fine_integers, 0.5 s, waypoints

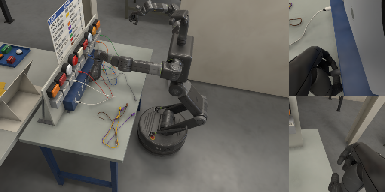R 448 -320 280, 22 27 -94, 78 -63 0, 12, tips 17 28 106, 17 66 108, 6 44 74, -10 40 66, -21 39 59. L 650 200 37, 38 -10 -92, 24 -95 20, 3, tips 15 -35 105, 18 -59 108, 7 -45 63, -10 -43 56, -22 -42 51. Base. Camera 56 1428 1299, 8 -68 -73, -98 -20 8
44765,-32000,28000,-26624,-12655,-4737,1210,1748,2789,10637,1730,6624,10782,645,4372,7439,-968,4018,6583,-2146,3916,5942,64992,20022,3717,29117,4110,5497,253,1545,-3477,10545,1811,-5920,10828,673,-4541,6284,-1042,-4320,5586,-2202,-4161,5056,0,0,0

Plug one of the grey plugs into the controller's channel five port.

44838,-32026,27956,-26621,-12653,-4743,1190,1675,2717,10610,1687,6661,10762,644,4381,7459,-966,4015,6546,-2154,3912,5932,62836,19915,5257,29114,4097,5483,1272,1585,-2820,10587,1695,-6662,10745,673,-4391,6896,-990,-4054,5948,-2157,-3961,5417,-8,-9,2
